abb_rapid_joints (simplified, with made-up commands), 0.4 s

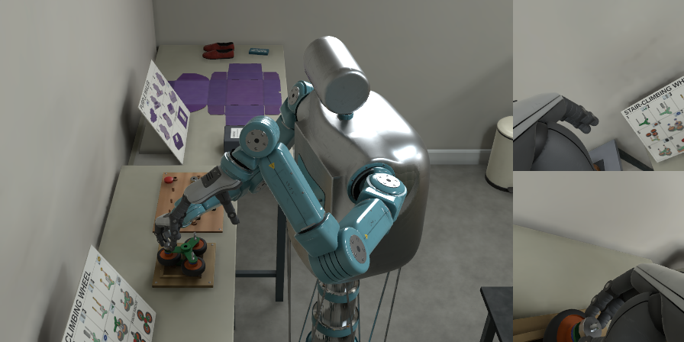R joints 27 12 -36 89 -14 -107 90, 472 -220 81, 0 0 -100, 43 -90 0, 19, tips 15 29 124, 24 63 125, 6 63 125. L joints 105 50 -47 91 74 -113 32, 464 327 592, 0 0 -100, -100 0 0, 96, tips 15 12 123, 21 -106 124, 4 -106 125. Torso joints 457. Base. Camera 668 1327 1437, -24 -78 -58, -96 29 0
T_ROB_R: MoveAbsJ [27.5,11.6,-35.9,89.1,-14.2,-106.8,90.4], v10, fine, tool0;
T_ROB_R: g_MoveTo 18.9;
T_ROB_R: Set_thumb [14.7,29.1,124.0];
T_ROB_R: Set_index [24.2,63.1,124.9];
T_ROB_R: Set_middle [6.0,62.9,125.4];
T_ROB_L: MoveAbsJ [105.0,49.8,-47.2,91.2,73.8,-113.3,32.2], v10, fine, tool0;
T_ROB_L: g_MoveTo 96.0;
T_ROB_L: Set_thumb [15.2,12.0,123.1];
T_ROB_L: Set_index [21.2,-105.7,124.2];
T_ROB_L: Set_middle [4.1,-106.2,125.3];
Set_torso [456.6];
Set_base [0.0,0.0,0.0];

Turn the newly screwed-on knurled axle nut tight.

T_ROB_R: MoveAbsJ [26.3,14.4,-37.0,92.5,-12.1,-103.4,85.7], v40, fine, tool0;
T_ROB_R: g_MoveTo 22.5;
T_ROB_R: Set_thumb [14.3,26.5,124.3];
T_ROB_R: Set_index [24.1,64.4,125.0];
T_ROB_R: Set_middle [6.0,65.4,126.1];
T_ROB_L: MoveAbsJ [105.0,49.8,-47.1,91.3,73.8,-113.4,32.3], v10, fine, tool0;
Set_base [0.0,-0.1,0.0];
